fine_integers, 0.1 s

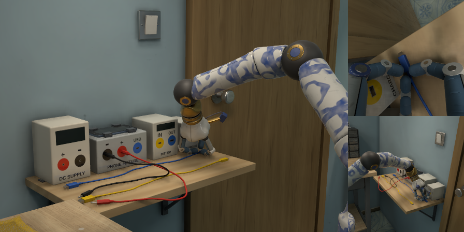R 665 -128 7, 27 -51 -82, -39 72 -57, 11, tips 0 -13 133, 12 7 132, -12 6 132. Base. Camera -285 869 398, 72 -67 -20, -68 -73 0
66464,-12837,672,-6981,27814,-8746,1110,0,-1299,13251,1234,673,13220,-1206,627,13250,0,0,0

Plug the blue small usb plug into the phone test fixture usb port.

66473,-12975,250,-6981,27818,-8767,340,0,-899,13251,834,474,13220,-806,427,13250,15,0,-3
